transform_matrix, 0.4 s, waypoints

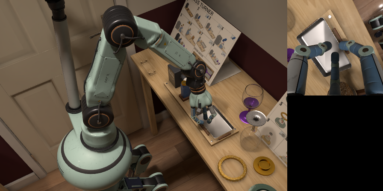R 356 -164 72, 3 -34 -94, -45 84 -31, 17, tips 0 -16 146, 15 9 146, -14 8 146. Base. Camera -72 -762 1101, 19 63 -75, 90 -42 -13
matrix: -0.893 -0.449 0.026 0.356 -0.431 0.837 -0.337 -0.164 0.129 -0.312 -0.941 0.072; gripper: 0.017; thumb: 0.000 -0.016 0.146; index: 0.015 0.009 0.146; middle: -0.014 0.008 0.146
base: 0.000 0.000 0.000

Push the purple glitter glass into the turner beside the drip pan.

matrix: -0.995 0.027 0.094 0.369 -0.002 0.954 -0.300 -0.192 -0.097 -0.299 -0.949 0.077; gripper: 0.069; thumb: 0.000 -0.047 0.146; index: 0.040 0.024 0.146; middle: -0.041 0.024 0.146
